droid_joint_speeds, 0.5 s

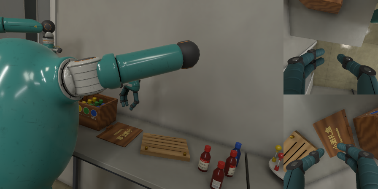R joints 105 75 -92 121 102 -70 -5, 400 -196 184, 4 9 -100, 35 93 10, 28, tips 0 -23 146, 12 22 147, -12 22 147. L joints 92 92 -66 114 -72 94 -129, 393 331 270, 0 -1 -100, -99 -12 0, 28, tips 0 23 145, 12 -22 147, -12 -22 146. Torso joints 477. Base. Camera -456 -618 541, 88 37 -29, 42 -90 12

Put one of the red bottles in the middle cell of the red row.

[-0.14, 0.62, -0.06, -0.06, 0.07, -0.03, -0.64, 0.78, 0.000, 0.000, 0.000, 0.000, 0.000, 0.000, 0.000, 0.000, 0.000, 0.00, 0.00, 0.00, 0.00, 0.00, 0.00, 0.00, 0.78, 0.000, 0.000, 0.000, 0.000, 0.000, 0.000, 0.000, 0.000, 0.000, 0.000, 0.000, 0.000, 0.000]
